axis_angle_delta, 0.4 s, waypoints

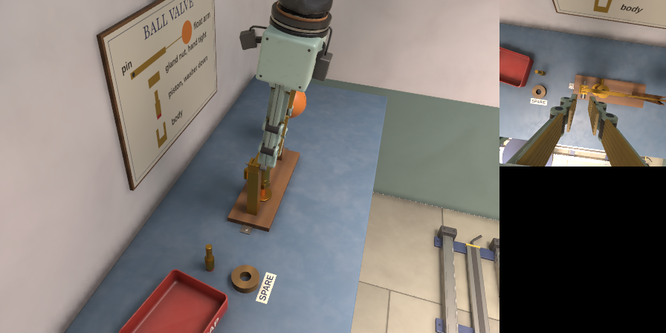R 751 -431 187, 12 1 -99, 1 -100 -1, 27. Camera 596 175 645, 24 -74 -63, -95 -32 2

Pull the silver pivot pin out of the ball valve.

position: 0.0 0.0 -3.2; rotation: -0.85 -0.50 -0.16 0.3
